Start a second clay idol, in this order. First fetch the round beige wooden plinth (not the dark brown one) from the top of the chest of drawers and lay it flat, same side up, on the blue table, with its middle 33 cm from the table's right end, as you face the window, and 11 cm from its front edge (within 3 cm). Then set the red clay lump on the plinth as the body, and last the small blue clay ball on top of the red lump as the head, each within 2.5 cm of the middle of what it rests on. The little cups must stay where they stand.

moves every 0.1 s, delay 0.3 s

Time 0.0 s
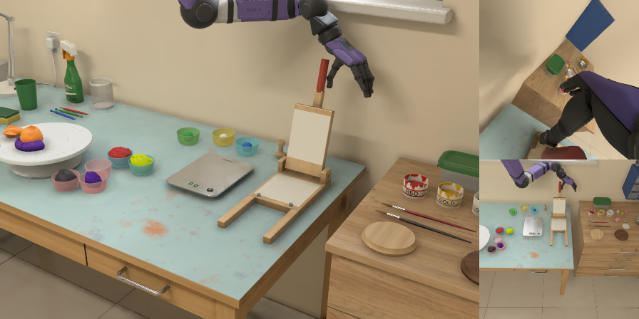C526 R576629617500600500585500447093t515490622i521603619m504605623r487605619l472601598e476577620

hold
B504500500
B515500500
B529500500
B542500500
B552500500
B558500500
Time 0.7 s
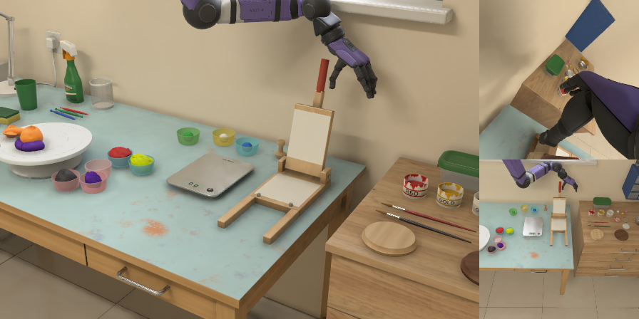C526 R583629613500600500585500447093t515490622i521603619m504605623r487605619l472601598e481577617

B560500500
B557500500
B551500500
B541500500
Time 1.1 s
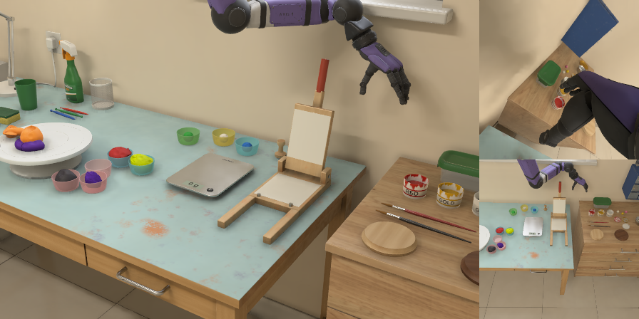C526 R605629599500600500585500447093t515490622i521603619m504605623r487605619l472601598e502577604

B529500500
B514500500
hold
hold
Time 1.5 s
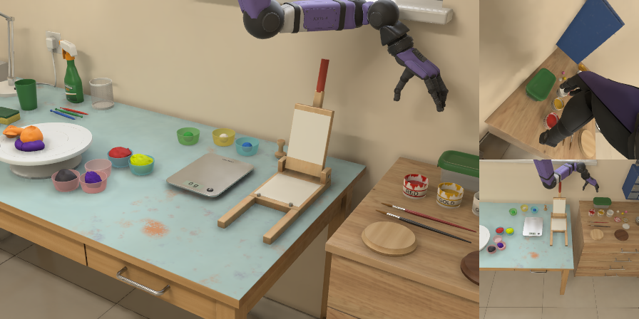C526 R618629591500600500585500447093t515490622i521603619m504605623r487605619l472601598e518577594

hold
hold
hold
hold
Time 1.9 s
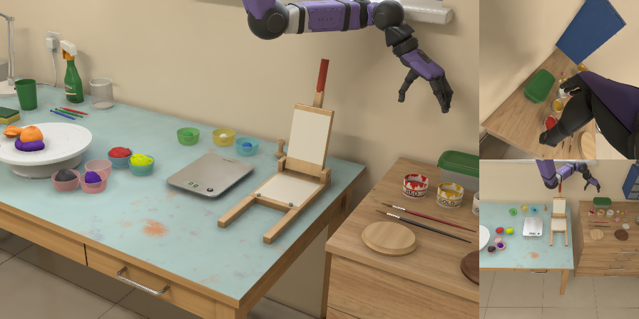C526 R618629591500600500585500447093t515490622i521603619m504605623r487605619l472601598e519577594

Rt500496500i500506498m500502499r500501500
Rt500486496i500516492m500511495r500506497l500503498
Rt500479489i500520487m500518489r500514492l500507495
Rt501479485i500520483m500523483r500521485l498514488
Rt499487488m500515486r500518485l497518482
Rt500494493m500508491
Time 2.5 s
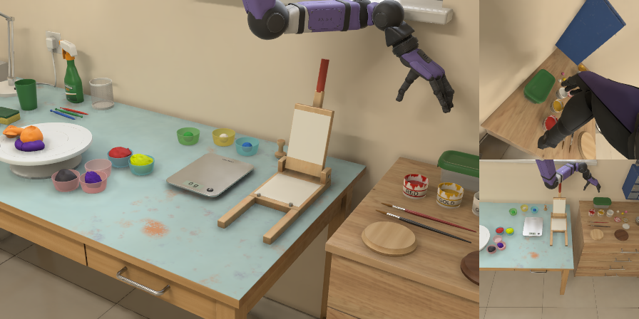C526 R618629591500600500585500447093t515473616i521621609m504619615r487616615l472607595e519577594

Rt500498496m500503496
Rr500503496l499503495
R499501498t500504502i500494505m500495505r500494505l502496505
R495505491t500508508i500489510m500489510r500495505l502496505
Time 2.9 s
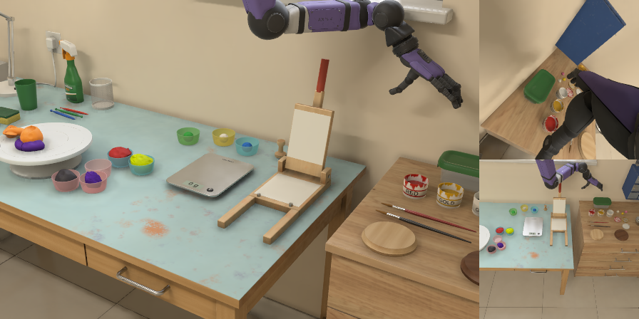C526 R618629591500600500585500447093t515464606i521630599m504631603r487630602l469622579e519577594

R491509482499499501500t500506506i500492507r500495504l501496505
R486514473498498502500t500504502i500495504m500495504r500495504l501497504
R483516467497498502500t500502501m500498501
R480519462497498501500t500503503l501497503
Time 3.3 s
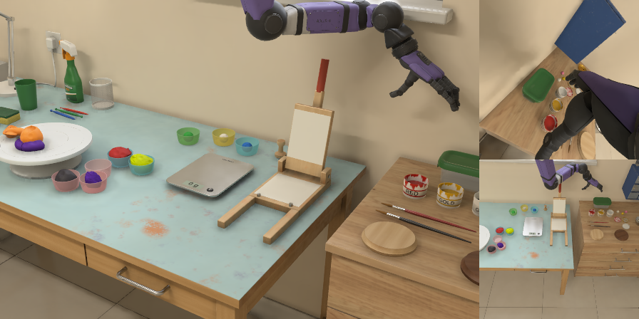C526 R616631585499600499585501448093t515470612i521621608m504622612r487625606l470619584e516578592

R480520460497498501500t500505503i500498501m500499501
R478521459497498502500t500500501i500499501
R479521459497498502500t500501501m500501500
R479521458496498502500t500504502i500498501m500499500
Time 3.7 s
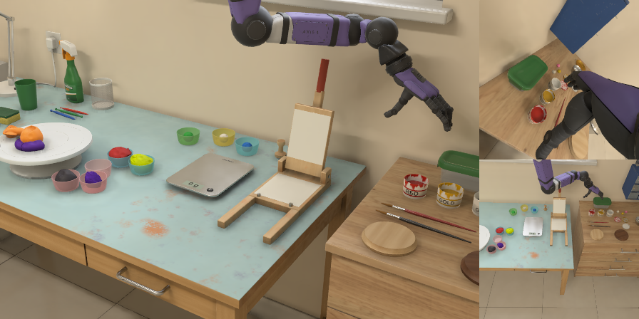C526 R607640568496600494587501450093t515474614i521619609m504620613r487622609l471615587e506581586

R479521459496498501500t500499500i500501500m500500499
R478521459497498501500t500499499i500501500m501500500
R478521459497498502500m500501500
R479521459497498502500t500499499
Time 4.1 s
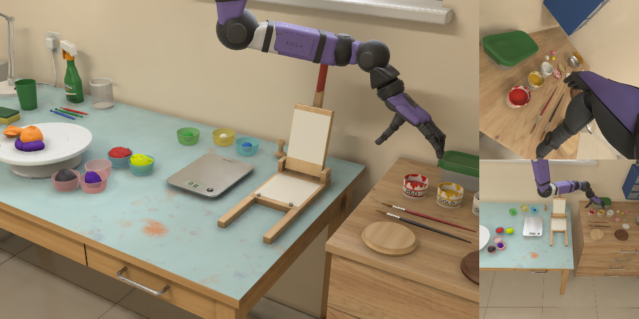C526 R600648552494599490588501453093t515476615i521618610m504620613r487622609l471615587e499581584

R479521460497498502500
R480519463497498502500
R484515468497498501500
R488512475
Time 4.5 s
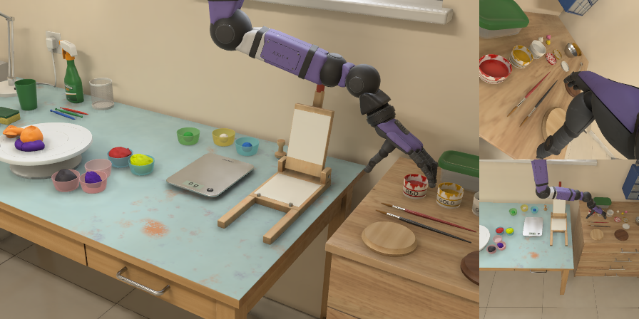C526 R590657534491599486590502456093t515475615i521620609m504621613r487622609l471615587e497581583

R491509483498500501500
R496504492
hold
hold
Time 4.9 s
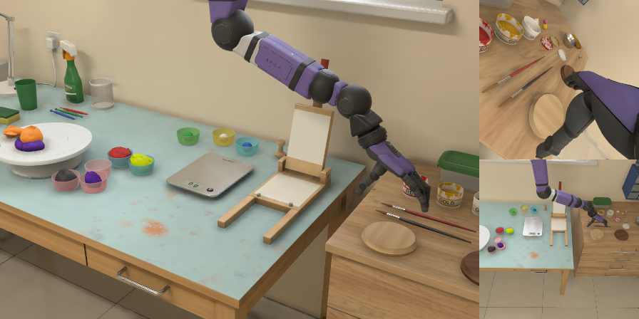C526 R584663522489598482591502458093t515475615i521620609m504621613r487622609l471615587e498581581

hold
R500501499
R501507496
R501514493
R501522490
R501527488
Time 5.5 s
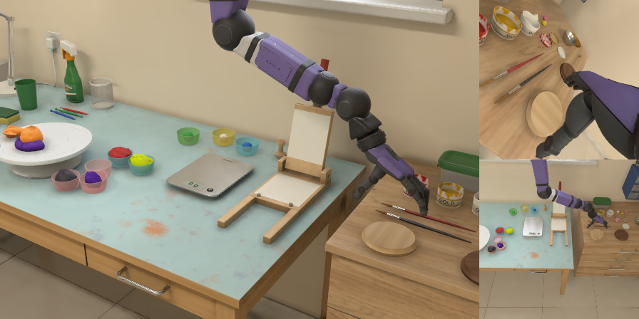C526 R584665521489598482590502457093t515475615i521620609m504621613r487622609l471615587e499581581

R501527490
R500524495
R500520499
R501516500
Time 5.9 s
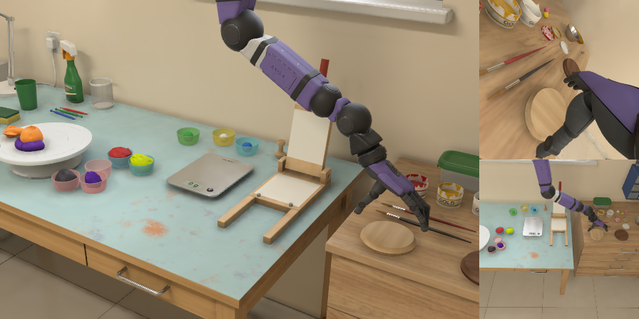C526 R585675517489598482590502457093t515475615i521620609m504621613r487622609l471615587e506580575

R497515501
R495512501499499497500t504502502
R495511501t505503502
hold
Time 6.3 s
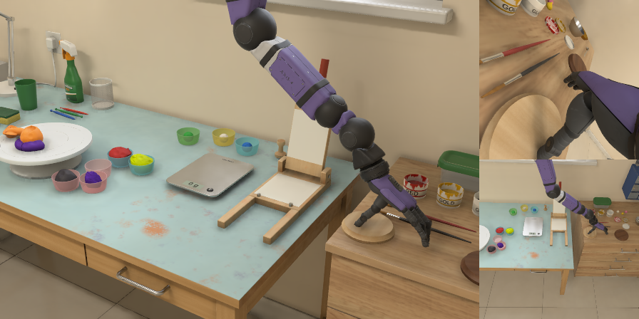C526 R586679516486598483590505457093t512471613i521620609m504621613r487622609l471615587e511579572

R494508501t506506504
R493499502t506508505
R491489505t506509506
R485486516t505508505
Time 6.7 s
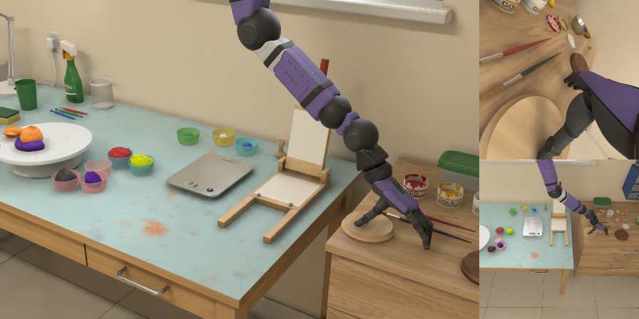C526 R587680516486598484590506457093t512468611i521620609m504621613r487622609l471615587e512579572

R480489527
R478501528t498499499
R483511522t497497498
R491517512t497496498
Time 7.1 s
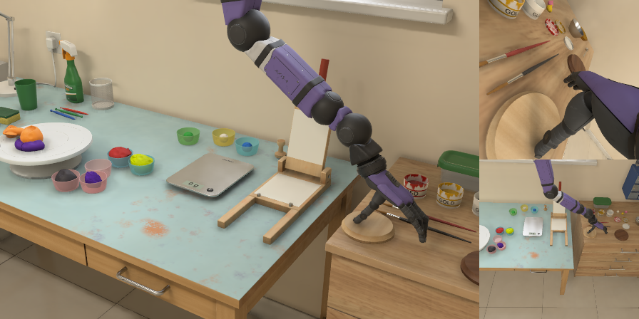C526 R582675520489598483591503458093t518477617i521620609m504621613r487622609l471615587e501581579

R497518504
R500510500
R501503500
hold
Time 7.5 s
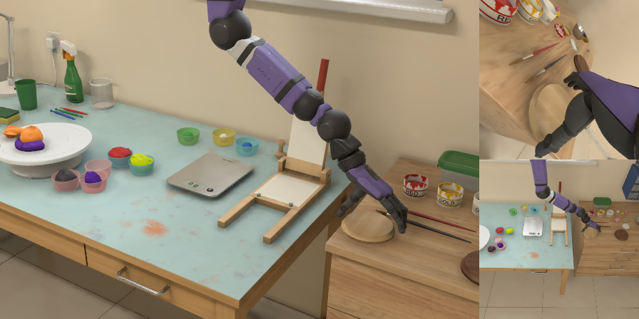C526 R576681528489598482591502458093t516474615i521620609m504621613r487622609l471615587e498581581

hold
R500501500
R500502500
R500502500
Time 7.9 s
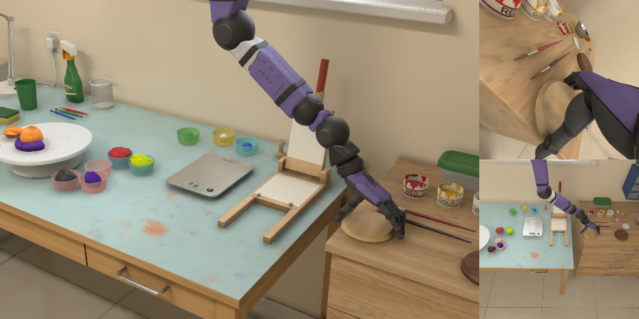C526 R576682528490598482591502458093t515473615i521620609m504621613r487622609l471615587e498581581

hold
Rm500499500
Ri500499499
Rt500504501i500493504m500495503r500496503l500499501
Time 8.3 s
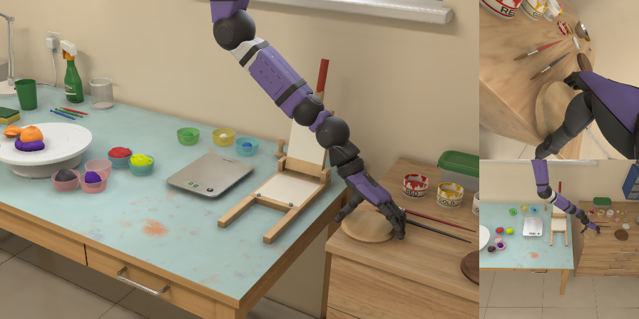C526 R576683528490598482591501458093t515473615i521620609m504621612r487622609l471615587e499581581

Rt500506501i500494504r500495504l500498502
Rt500505501i500496503r500495504
Rt500498499i500495504m500495504r500494504l501498502
Ri500494504r500494504l501498502
Ri500492504m500494504r500494504l500497503
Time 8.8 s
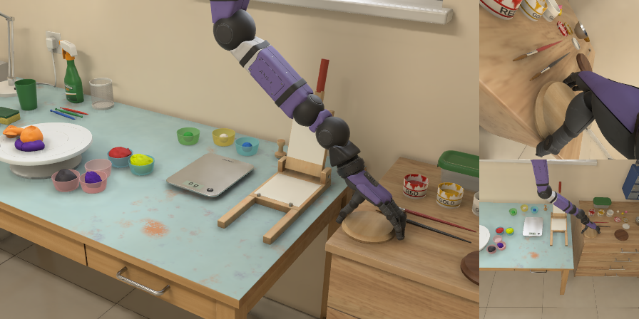C526 R576682528491598482591501458093t515478616i521616611m504619614r488617613l471614589e499581581

R497503501i500490505m500492504r500494503l500497503
Rm500492504r500492503l500495504
Ri501492504m500491504r500493502l500495503
Ri501491504m500491504r500496501l500496503
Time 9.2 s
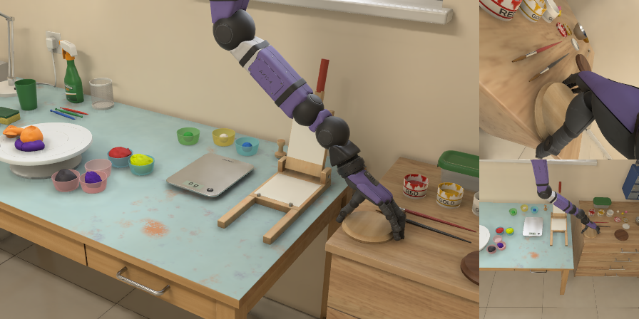C526 R577682528492598481591500458093t515475615i521612615m504617617r488609618l471610592e498581581

Rm500491504r500499500l500495503
Ri500492503m500491504l500496503
Ri500492503m500490503l500496503
Ri500497501m500489503
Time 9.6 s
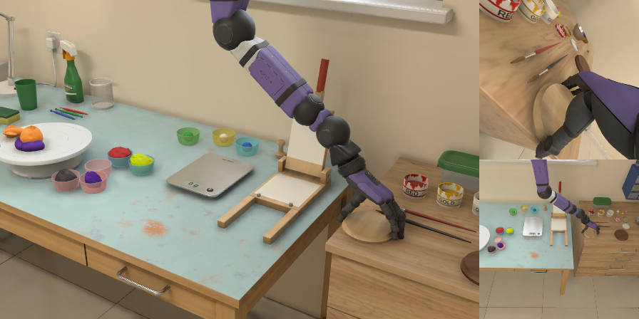C526 R577681528492598481591499458093t515475615i521608617m504614620r488604619l472604597e498581581

Rm500488503l500497502
Rm501489503
Rl500497502
Rl500497502
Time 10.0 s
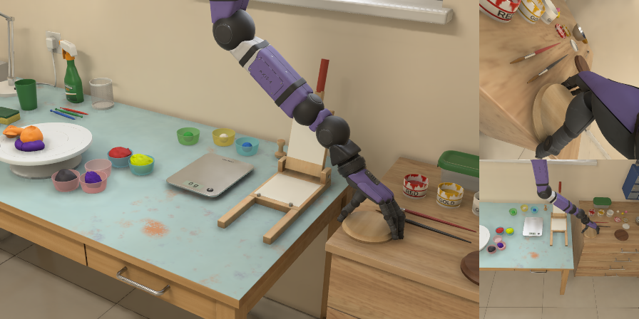C526 R577681528492598481591499458093t515475615i521608617m503613620r488604619l472599600e498581581

Rl500496502
Rm501494501r500499500l500499500
Rt500507503i500494502m501492502r500498501l500503498
Rt500513505i500491503m501490502r500497501
Rt500517506i500488504m501487503r500496501
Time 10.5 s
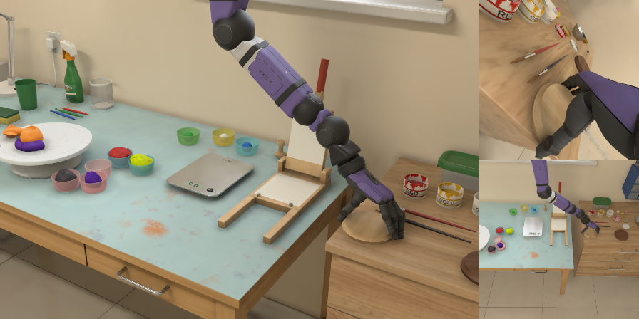C526 R577681528492598481591499458093t515475615i521608617m503614620r488604619l472595602e498581581

Rt499512504
Rt499504501i500491503m501491503
Rt498501500i500492503
hold
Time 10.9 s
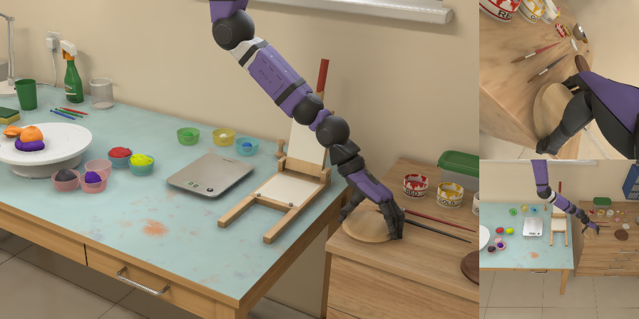C526 R577681528492598481591499458093t516479617i521608617m503612620r487604619l471599599e498581581

R496505501
R495496501
R493487499501501502500
R486480491501504501500i500492502m500497500r501496501
R478478482501507501500t498508501i500489503m500494501r500499500l501498502
R467486475500510501500t500512503i500494502m500494501l501497502
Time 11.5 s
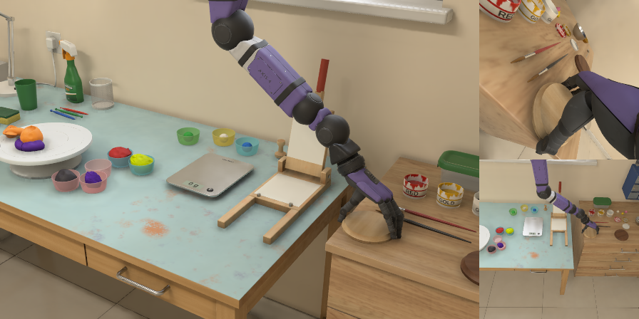C526 R576680528491598481591501458093t516479617i521606618m504608622r487602619l471599599e495582583

R462494471500512501500t501512503i500495502m500494501r500499500l500497502
R466498475500510501500t501499501i500505499m500495500r500496500l500502499
R484499488500505500500t501500502i500499500m500496500r500496500l500497502
R497500498t500501501i500496501m500496500r500496500
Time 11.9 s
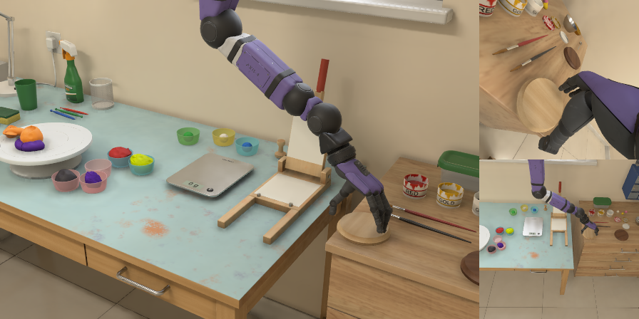C526 R562672518487598484584502445092t514490620i521596621m504600623r487600620l472596601e490581587

Rt500504501i500497501m500495500r500496500
R500500500t500504501i500499501m500495500r500496500l500496502
Ri500496501m500495500r500496500l500496502
Rt500505500m500495500r500496500l500496502
